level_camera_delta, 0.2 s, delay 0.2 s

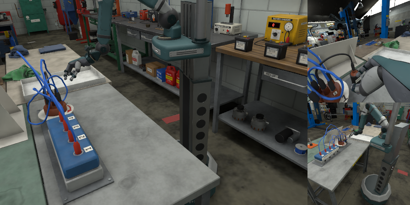R -465 405 1133, -35 65 -68, -88 0 47, 13, tips 15 27 124, 15 66 125, 7 44 74. Base. Camera 1414, -2 45 89, 100 5 0

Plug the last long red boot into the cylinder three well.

R493501496500500500499t500500500i500500500m500500500 B500500500
